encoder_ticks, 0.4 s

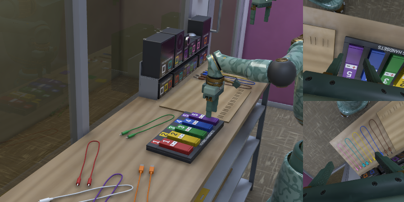R joints 140 38 -104 99 -99 118 -151, 480 -185 1109, 0 0 -100, 19 98 0, 110. L joints 98 102 -96 121 115 -97 59, 336 484 867, 0 0 -100, -17 98 0, 53. Torso joints 243. Base. Camera -379 1810 1555, 56 -73 -40, -78 -62 4
3636,2486,861,3170,918,3385,332,110,3161,3208,960,3429,3361,939,2725,53,243,0,0,2048

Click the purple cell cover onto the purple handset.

3637,2484,861,3167,918,3386,330,110,3192,3312,1092,3536,3538,753,2815,79,243,0,0,2048
